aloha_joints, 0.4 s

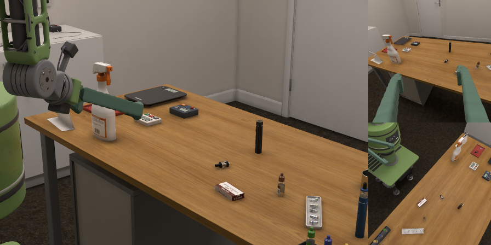R joints 82 36 143 70 63 -1, 365 -192 319, 79 40 -46, 47 -88 3, 138. Torso joints 85. Camera -386 -1366 784, 61 72 -34, 76 -65 0
[1.436, 0.637, 2.495, 1.229, 1.092, -0.020, 0.99, 0.085]

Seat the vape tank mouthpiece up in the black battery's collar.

[1.114, 0.569, 2.374, 1.179, 0.936, -0.055, 0.59, 0.085]
